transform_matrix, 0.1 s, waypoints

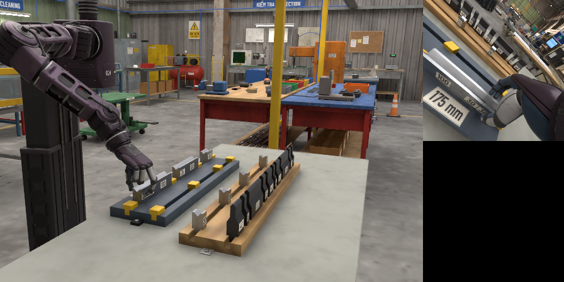R 350 -445 61, -1 0 -100, 96 -28 -1, 39, tips 13 13 105, 20 65 106, 6 64 105, -8 34 51, -18 33 46. Base. Camera 626 -1378 404, -10 97 -22, 99 11 2
matrix: 0.283 0.959 -0.013 0.350 0.959 -0.283 0.004 -0.445 0.001 -0.014 -1.000 0.061; gripper: 0.039; thumb: 0.013 0.013 0.105; index: 0.020 0.065 0.106; middle: 0.006 0.064 0.105; ring: -0.008 0.034 0.051; little: -0.018 0.033 0.046
base: 0.000 0.000 0.000

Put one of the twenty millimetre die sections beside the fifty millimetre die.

matrix: 0.287 0.958 -0.014 0.350 0.958 -0.287 0.004 -0.445 0.000 -0.015 -1.000 0.091; thumb: 0.012 0.013 0.105; index: 0.021 0.065 0.106; ring: -0.008 0.034 0.054; little: -0.018 0.032 0.048
base: 0.000 0.000 0.001
